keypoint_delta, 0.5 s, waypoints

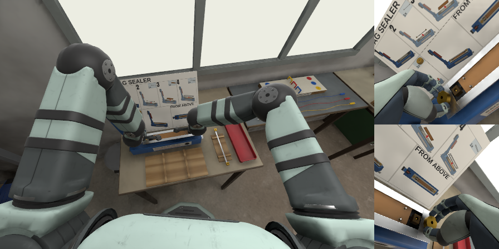R 42 652 396, -1 100 0, 17 0 99, 17, tips 12 24 104, 20 55 105, 5 54 104, -8 34 53. L -207 652 347, 0 100 -1, 30 -1 -95, 17, tips 12 -24 104, 20 -55 105, 5 -53 104, -9 -34 53. Base. Head 4 57. Camera 757, 0 84 54, 100 0 0

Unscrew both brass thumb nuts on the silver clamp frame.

R502500502522501518477501475t502515495i499492498m500494498r500500497 L502499502509501531488500471t503485496i499508498m500506498r500500497 B500500500
